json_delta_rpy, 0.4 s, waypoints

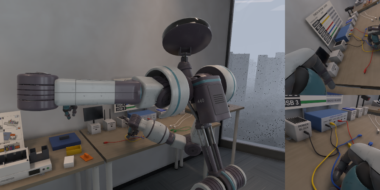R 624 39 822, 42 19 -89, 42 -91 1, 6, tips 24 39 133, 27 76 136, 9 55 89. L 599 486 1086, 15 -10 -98, -60 78 -17, 9, tips 21 -37 153, 23 -79 155, 9 -54 93. Base. Camera -573 737 1425, 81 -55 -18, -56 -83 0

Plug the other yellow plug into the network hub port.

{"right": {"position": {"x": 0.0, "y": 0.0, "z": 2.0}, "grip": 0.08, "thumb": {"thumb_x": 0.0, "thumb_y": -2.8, "thumb_z": -0.1}, "index": {"index_x": -0.2, "index_y": 3.3, "index_z": -0.1}, "middle": {"middle_x": 0.0, "middle_y": -0.7, "middle_z": 3.6}}, "left": {"position": {"x": 0.0, "y": -0.2, "z": 0.1}, "thumb": {"thumb_x": 0.5, "thumb_y": 0.5, "thumb_z": -0.2}, "index": {"index_x": -0.1, "index_y": 0.0, "index_z": 0.0}, "middle": {"middle_x": -0.1, "middle_y": -0.2, "middle_z": 0.7}}, "base": {"forward": 0.2, "left": 0.0, "turn_left": 0.0}}
